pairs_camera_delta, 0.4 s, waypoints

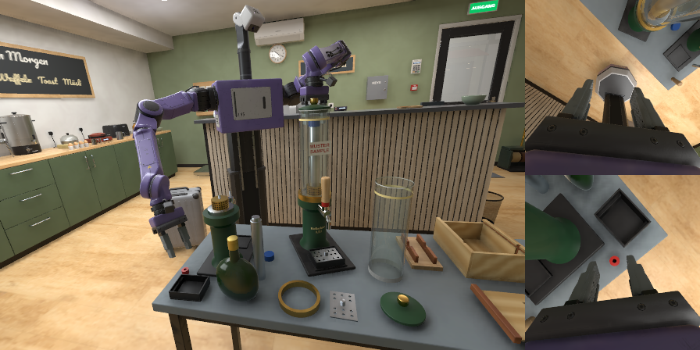R -256 230 733, 37 93 -2, -68 26 -68, 45. L 196 -205 898, 6 96 29, -95 15 -29, 60. Base. Camera 498, -7 -95 -29

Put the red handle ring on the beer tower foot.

R: position x=+12 y=+65 z=+11 rotation rx=-0.2 ry=-0.6 rz=+0.3 | L: position x=+0 y=+0 z=+0 | base forward=+0 left=+0 turn_left=+0.0
